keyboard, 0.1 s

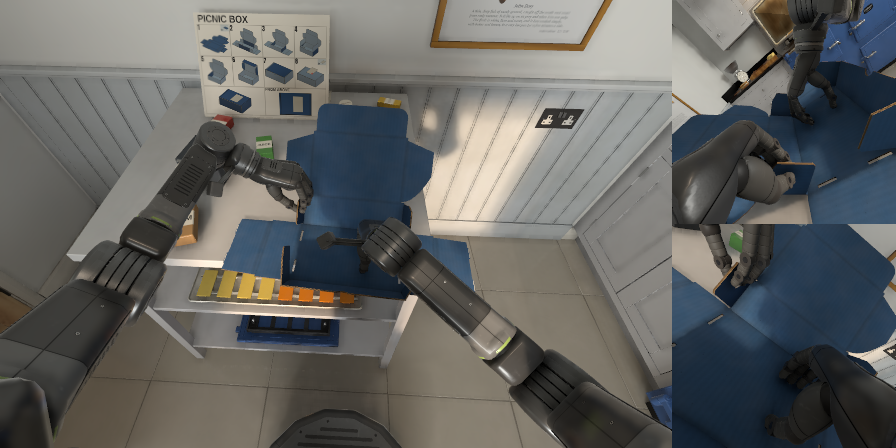R 60 597 392, -8 100 2, 5 -1 100, 50, tips 15 15 124, 21 79 125, 4 80 125, -12 80 122, -28 82 109. L -83 542 488, 29 96 -2, -96 29 4, 0, tips 14 -39 124, 20 -52 124, 5 -53 125, -12 -55 122, -28 -50 109. Base. Head 3 51. Camera 1474, 0 78 63, 100 0 0

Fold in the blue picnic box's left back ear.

R> z6 middle -1 -1 1 L> d1 f1 s4 i2 q2 j1
